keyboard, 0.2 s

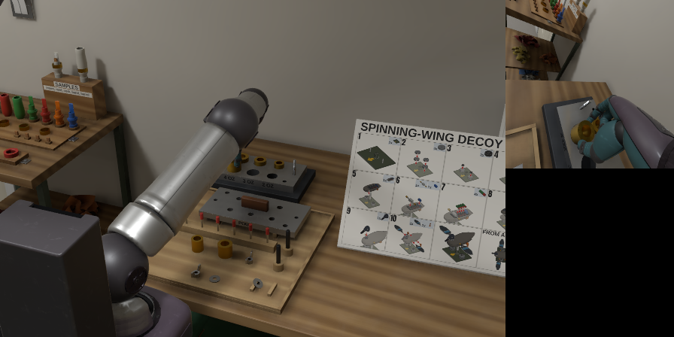R -61 871 1588, 0 100 1, -34 -1 94, 20, tips 16 21 124, 16 68 126, 6 45 63, -10 43 56, -22 42 51. Base. Camera 943, -1 49 87, 100 1 0

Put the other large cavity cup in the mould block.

> f6 x15
